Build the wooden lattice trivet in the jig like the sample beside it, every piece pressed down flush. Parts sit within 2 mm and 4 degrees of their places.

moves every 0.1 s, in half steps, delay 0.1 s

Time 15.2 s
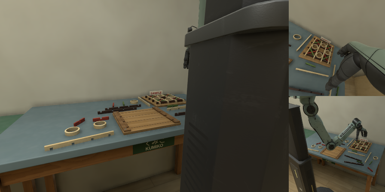C513 R571504469500600500484500599115t519487648i527625649m505626650r484626645e554497376

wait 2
Ri501500500m501500500r500488501
Ri502500500m502500500r500451492
Ri503500500m502500500r502430465
Rm502500500r503441438
Rr504473445
hold
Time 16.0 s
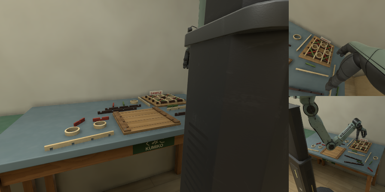C513 R571504469500600500484500599115t519487647i530625649m507626650r486554610e554497376

Rr500500491
hold
B496500500
B486500500
B473500500
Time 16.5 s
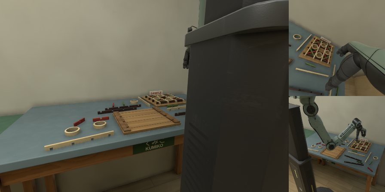C513 R571504469500600500484500599115t519487647i530625649m508626650r487548580e554497375

B461500500
B453500500
B449500500
B450500500
B454500500
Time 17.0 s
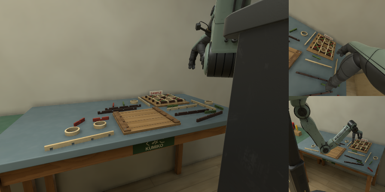C513 R574504447500600500484500599115t519487647i530625649m508626650r487548580e557497354

B462500500
B474500500
B487500500
hold
hold
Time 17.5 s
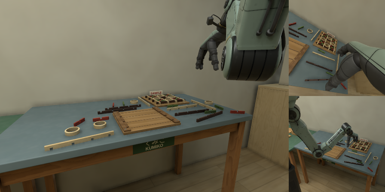C513 R577503429500600500484500599115t519487647i530625649m508626650r487548580e560497336

hold
hold
hold
hold
hold
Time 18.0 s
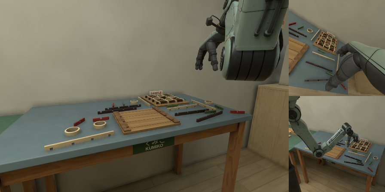C513 R577504430500600500484500599115t519487647i530625649m508626650r487548580e560497337

R500504503t500501500i500498501m500499500
R501506502500498500500t500504501i500493501m500496500
R503514497500496500500t500507501i500490501m500492500
R506524498500494500500t500509501i500489500m500490500
R507534499500494500500t500510500i500490499m500490500
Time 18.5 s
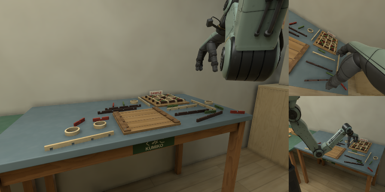C513 R577505430500600500483500598109t520491648i530617650m508621650r487548580e560497336

R507540499500492500500t500510500i500490500m500490500
R507540499500490500500t500511500i500490500m500489500
R510540500500490500500t500511500i500490500m500489500
R510540500500490500500t500511500i500490500m500489500
R508542501500492500500t500511500i500490500m500489500
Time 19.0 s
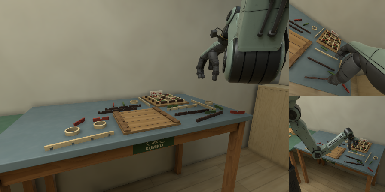C513 R579516430500600499475501597076t520508649i530601650m508604650r487548580e560498333

R507542499500492500500t500510500i500489500m500489500
R507540499502490499500t500510500i500489500m500489500
R509540498502490499500t500509500i500489500m500489500
R509542498500492500500t500509500i500489500m500489500
R510542500500492500500t500510500i500494500m500489500
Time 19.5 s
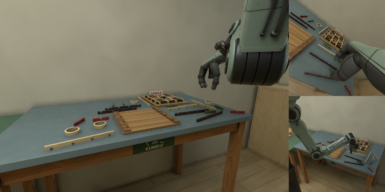C513 R582527430500600500466500594043t520523649i530584650m508587650r487548580e560499331

R508540501500490500500t500510500i500496500m500495500
R508540501500490500500t500502499i500497499m500498499
R510540500502490499500t501513496i499491498m500493497r500500498
R509540498500490500500t500502500i501500500m500499500r499500500
R507540499500492500500t500505500i500499500m500499500r500500499
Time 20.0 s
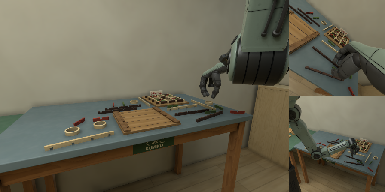C513 R584539430500600500457501591021t520535648i530574649m508576649r487548579e561498331

R508540501500492500500t501512497i500495498m500495498r500501497
R509542498500490500500t499498501i500502501m500501501r500500501
R510540500502490499500
R510540500502492499500
R507536499500492500500i500502500
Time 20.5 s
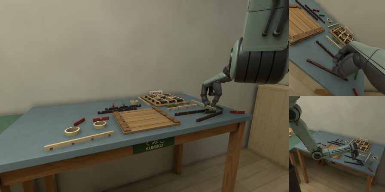C513 R587550430500600500449501586016t519540648i530574650m508575649r486548579e563498333

R504534499500492500500
R506526501500494500500
R504516499500496500500
R503506500
R500504500
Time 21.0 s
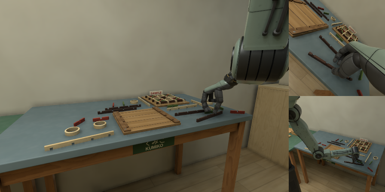C513 R588558430500600499444500583021t519536649i530576650m508576650r486548580e565497335

R500500500
hold
hold
hold
R500512500t501504500i500496500m500496500
R500524500t501506500i500495500m500495500
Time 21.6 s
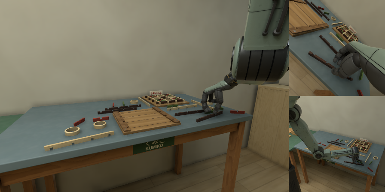C513 R589559430500600500444500583021t519536649i530576650m508576650r486548580e565497335

R498524501i500495500m500495500
R500516500t500505500i500495500m500495500
R500508500t500504500i500495500m500495500
Rt500504500i500494500m500495500
Rt500500499i500494500m500499500
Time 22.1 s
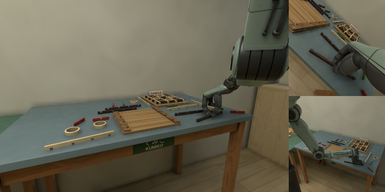C513 R589564430500600499444501583006t520543649i531569650m508569650r486548580e565496335

Rt500504499i500499499m500498499
Rt500507497i499499498m500497498r500500497
Rt501508498r500500496
Ri500497499
Rr500500496
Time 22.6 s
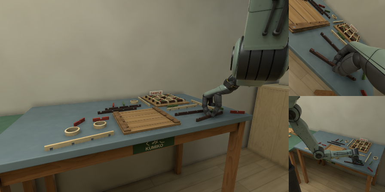C513 R589564430500600500444500583004t520544648i530568650m508567650r486548577e565496335

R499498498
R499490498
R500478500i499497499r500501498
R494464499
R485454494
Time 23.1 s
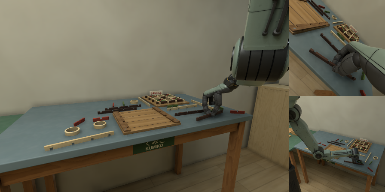C513 R588561430500600500444500583004t520544649i531567650m508567650r486549573e565497335

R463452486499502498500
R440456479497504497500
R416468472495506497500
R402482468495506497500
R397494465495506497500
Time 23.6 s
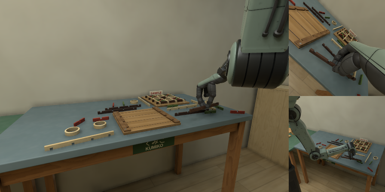C513 R576550425502600498447503584004t520544649i531567650m508567650r486549572e558500327

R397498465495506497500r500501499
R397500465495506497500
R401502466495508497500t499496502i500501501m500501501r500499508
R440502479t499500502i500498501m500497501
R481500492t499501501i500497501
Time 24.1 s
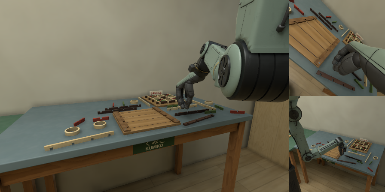C513 R548549415507600493453510588000t520549648i530565649m508565649r486550573e548503312

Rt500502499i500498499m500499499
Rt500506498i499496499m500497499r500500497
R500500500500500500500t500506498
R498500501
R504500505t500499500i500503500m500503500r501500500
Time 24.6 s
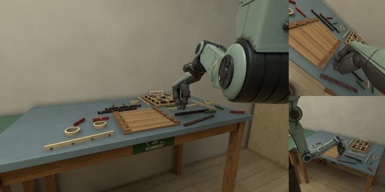C513 R546549414507599493453510588000t519550648i530562650m508562650r486549577e547503310

R514500517501502502500t500491500i501510500m500510500r500500502
R530502537503506503500t500487500i501513500m500514500r500500503
R548502556505508503500
R562504574505510503500t500493500i500506500
R569508583507512505500
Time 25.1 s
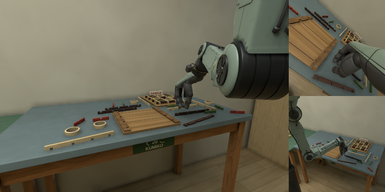C513 R552549422505600494456507590016t519539648i531574650m508575650r487549579e549502317

R569514583507512505500
R563522575507510502500
R547528555507508502500
R529532533
R511528514503502500500
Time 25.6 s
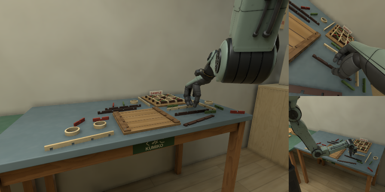C513 R568554443500600499465501594021t520536648i531576650m508576650r486549579e557498335

R503518503
hold
R499502498
hold
hold
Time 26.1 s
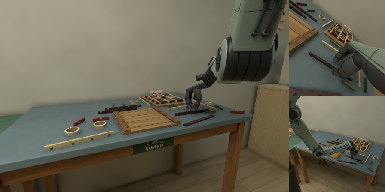C513 R570558445500600500466500594021t520536648i531576650m508576650r486549580e558497337

R500512500t500502500i500497500m500498500
R500524500t500504500i500495500m500495500
R500524500i500495500
R500516500t500504500i500494500m500495500
R500508500t500503500i500495500m500495500
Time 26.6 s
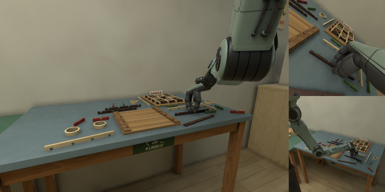C513 R570562445500600500466500594014t520539648i531572650m508572650r486549580e558497337

R500502500t500503500i500494500m500495500
Rt500503500i500494500m500495500
Rt500499501i500494500m500495500
Rt500501499i499498499m500499499
Rt500506498i499498498m500499498r500500498
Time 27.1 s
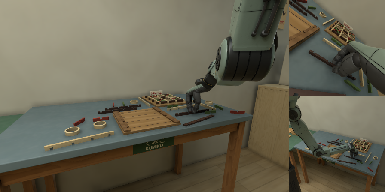C513 R570563445500600500466500594005t520541649i531565651m508566650r486549580e558497337

Rt501507498r500500496
Rt501507498m500498499
R500498500t501506499i499497500r500500496
R500490500t501505499r500500497
R499478498i499496499r500501497
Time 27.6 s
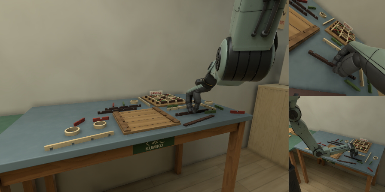C513 R570563445500600500466500594005t520542648i531566650m509567650r487549575e558497337

R493466498502500499500
R483456498
R461452493503500500500
R437456489504500502500
R414470482507500502500r500501499
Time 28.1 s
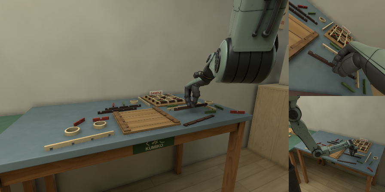C513 R565554444500600502466499594004t519542648i531565650m509567650r486550572e555498334

R398482479507500502500
R393494478507500502500
R391500480508502504500
R393502478508502504500
R393500478510500502500
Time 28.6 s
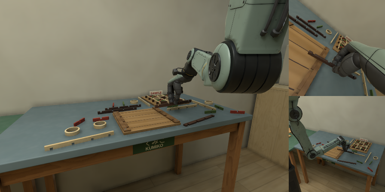C513 R538549438499600508467492594004t519542648i531565650m509567650r486551571e548502321

R392500477510500502500
R393502478508500504500
R397506480508500504500
R407512483507500502500
R432522485504498502500
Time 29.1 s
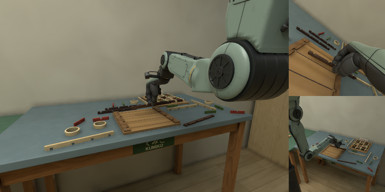C513 R509549432497599516468483593004t519542648i531565650m509567650r486551571e544503313

R457526491504498502500
R478524495
R493518498
hold
hold
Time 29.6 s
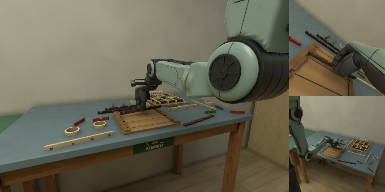C513 R498555430496598519467481593004t520542648i531565650m509567650r486551571e543503312

hold
hold
R502506499504500505500
R502512499506500508500
R502514499
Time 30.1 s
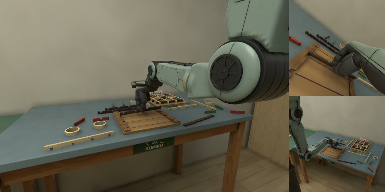C513 R498557430494598521468478592004t520542648i531565650m509567650r486551571e544503311

R500510497
R497508497
R493504498501502502500
R496504498500502503500
R499504498497500505500
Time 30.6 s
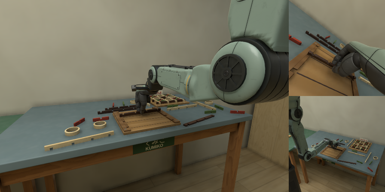C513 R497559430492597522469476592004t519542648i531565650m509567650r486551571e544503310

R500504497
R502504496
R502504496493500498500
R502504499486500496500
R501504504482500494500
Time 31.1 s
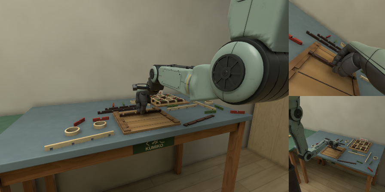C513 R498559429491598518469480593004t519542648i531565650m509566649r486551571e544503310

R499504508481500492500
R498506510481500492500
R496504508485500494500
R498502504492500496500
hold
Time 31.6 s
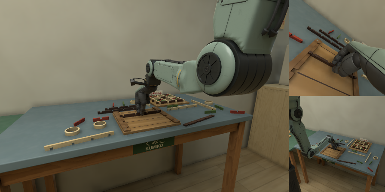C513 R497561430497600502468497595004t519542648i531565650m509566649r486551571e541502320

hold
R500502500t502504499i500498500
Rt501501500i500499500m500499500
Rt500499500i500501500m500501500
R500500500
Rt500499500i500501500m500501500
R500498500t500499500i500501500m500501500
Rt500497500i500503500m500503500
Rt500495500i500507500m500507500r500499502
Rt500496500i500508500r500498505
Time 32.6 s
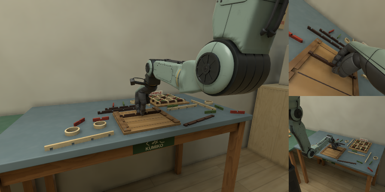C513 R497561430498600502468497595009t519540649i531567651m509569650r486551571e541502320

Rt500499500r500499506
R501498502t500503500i500501499m499500500r500499505
R500490500r500500503
R500480500i500499500m500499500
R500470500r500500501
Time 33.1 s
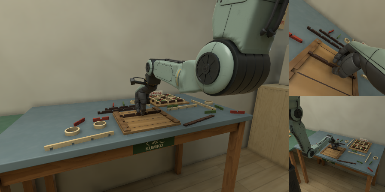C513 R498560430498600502468497595016t519538649i531573650m508574650r487549578e541502320

R498464501
R492464512
R482470525499498498500
R465482549499496498500
R448494570499496498500
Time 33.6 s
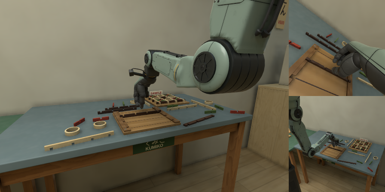C513 R496551433498600502468497595015t519539649i531573650m508574650r487549579e539501324

R437498584499496498500
R433500589499496498500
R439504580500496500500
R447510568500496500500
R455514559
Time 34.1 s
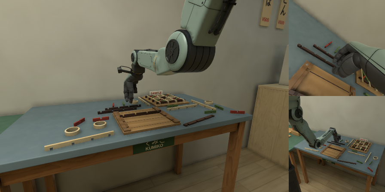C513 R479551454500600500464500593015t519539649i531573650m508574650r487549579e528491348

R463520550503498500500
R472530538503498500500
R483530524500498500500
R493522508
R500512500
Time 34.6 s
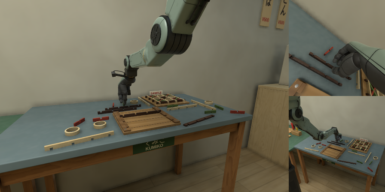C513 R470557466500600499462501592015t519539649i531573650m508574650r487549579e520479364

R502504499
hold
hold
R500508500
R500514500
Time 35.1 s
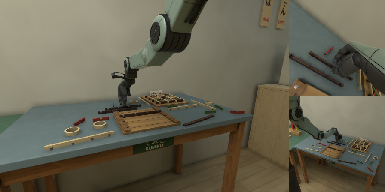C513 R470559466500600500462500592015t519539649i531573650m508574650r487549579e519479364

R500516500
R500516500
R500516500
R500512500
hold
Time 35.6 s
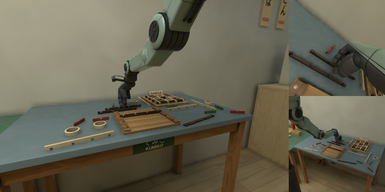C513 R470563466500600500462500592015t519539649i531573650m508574650r487549579e519477366

hold
R500500500
hold
Rt500502500i500497500m500498500
Rt500505500i500494500m500495500
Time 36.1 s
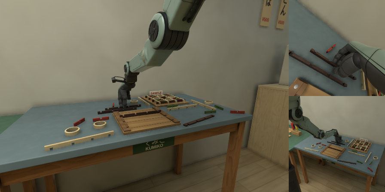C513 R470564466500600500462500592015t519539649i531573650m508574650r487549579e518477366

Ri500494500
Rt500505500i500494500m500495500
Rt500502500i500493500m500495500
Rt500501500i500498499m500499500
Rt501506498i499497498m500499499r500500499
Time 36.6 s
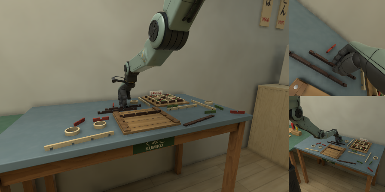C513 R470564466500600500462500592005t519543649i531566651m509568650r487549579e518477366

Rt501508497r500500496
Rt501508498i499496499m499497499
Rr500500496
Rr500500497
hold
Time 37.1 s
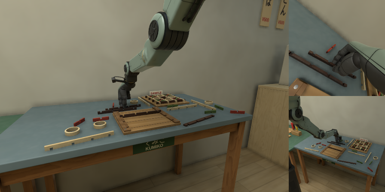C513 R470564466500600500462500592004t519544649i531566651m508568650r487549575e518477366

Rr500501498
R500498500
R500490500
R500480500
R502468499
